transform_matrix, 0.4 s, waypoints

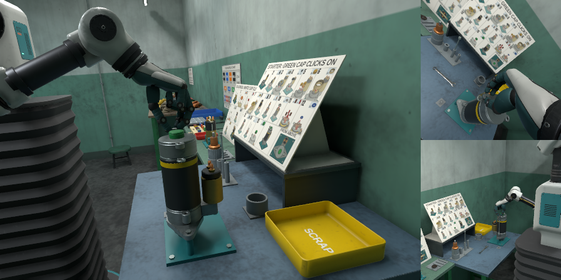R 483 -395 254, 7 -5 -100, 97 24 6, 9, tips 14 35 123, 25 58 125, 6 60 124, -10 43 56, -22 41 51. Base. Camera 460 -960 361, 17 95 -25, 98 -20 -7
matrix: -0.235 0.969 0.071 0.483 0.970 0.238 -0.049 -0.395 -0.065 0.057 -0.996 0.254; gripper: 0.009; thumb: 0.014 0.035 0.123; index: 0.025 0.058 0.125; middle: 0.006 0.060 0.124; ring: -0.010 0.043 0.056; little: -0.022 0.041 0.051
base: 0.000 0.000 0.000

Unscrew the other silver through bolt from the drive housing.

matrix: 0.534 0.843 0.071 0.484 0.846 -0.532 -0.048 -0.395 -0.002 0.085 -0.996 0.253; gripper: 0.011; thumb: 0.014 0.034 0.123; index: 0.025 0.061 0.125; middle: 0.006 0.061 0.124; ring: -0.010 0.042 0.058; little: -0.022 0.040 0.053
